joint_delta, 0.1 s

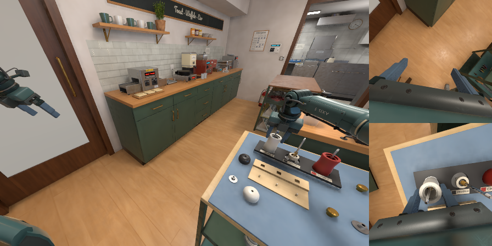R joints 96 27 -101 42 -85 80 41, 665 -301 955, 17 -4 -98, -43 -90 -4, 49. L joints 143 72 -140 45 -69 82 -30, 444 695 1084, 39 0 -92, 3 -100 1, 110. Torso joints 360. Base. Camera 117 19 1312, 84 18 -51, 21 -98 0

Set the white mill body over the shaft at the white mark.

R500479491479492511498490 L501500500501499500500500 B500500500
